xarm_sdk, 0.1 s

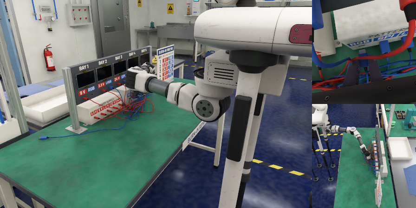R 862 -387 62, 50 -1 -86, 2 -100 2, 19. Base. Camera 31 695 587, 48 -78 -39, -85 -52 -1
arm.set_servo_cartesian([861.9, -386.6, 62.0, 178.5, -30.2, 1.7])
arm.set_gripper_position(145)
base.move(0.0, 0.0, 0.0)

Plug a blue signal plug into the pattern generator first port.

arm.set_servo_cartesian([862.9, -384.6, 48.0, 178.5, -30.2, 1.8])
arm.set_gripper_position(71)
base.move(0.0, -0.1, 0.0)
